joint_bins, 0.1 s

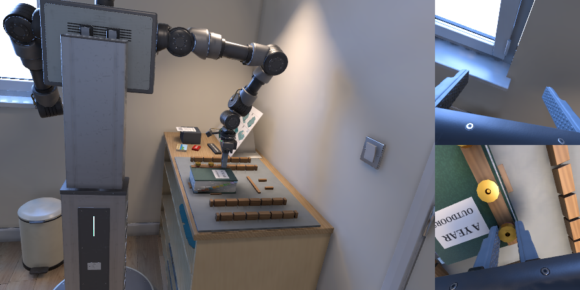R joints -1 90 -72 121 -19 -29 -164, 134 -511 92, 0 0 -100, 99 -11 0, 24. L joints 26 -3 19 131 -31 -95 22, 584 342 434, 85 20 -49, 24 -97 2, 110. Torso joints 916. Base. Camera -1185 -175 652, 92 -21 -33, -18 -98 12

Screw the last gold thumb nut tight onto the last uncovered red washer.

127 128 128 128 128 128 172 0 128 128 128 128 128 128 128 255 128 128 128 128
